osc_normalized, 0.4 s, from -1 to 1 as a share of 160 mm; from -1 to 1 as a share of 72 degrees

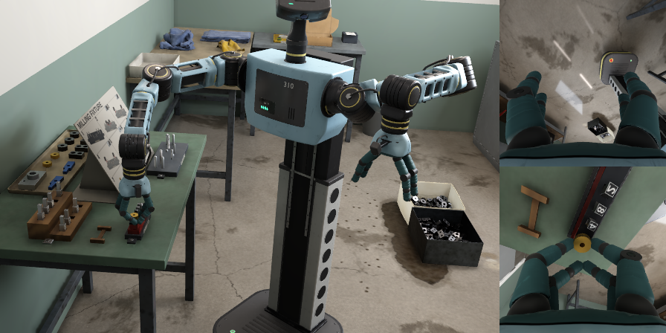R 570 -141 71, 0 0 -100, -89 45 0, 19, tips 19 -18 131, 19 17 131, -19 7 127, -19 -7 127. L 329 473 318, 0 0 -100, 0 -100 0, 112, tips 19 66 131, 19 -66 131, -19 -66 131, -19 66 131. Base. Camera 1428 949 867, -71 -57 -41, -64 76 5

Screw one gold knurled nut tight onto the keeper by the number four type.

[0.047, -0.095, 0.001, 0.001, -0.005, -0.714, 0.93, 0.000, -0.070, 0.036, 0.000, 0.107, 0.058, 0.000, 0.062, 0.039, 0.000, -0.057, 0.038, 0.000, 0.000, 0.000, 0.000, 0.000, 0.000, -1.00, 0.000, 0.000, 0.000, 0.000, 0.000, 0.000, 0.000, 0.000, 0.000, 0.000, 0.000, 0.000, 0.000, 0.000, 0.000]
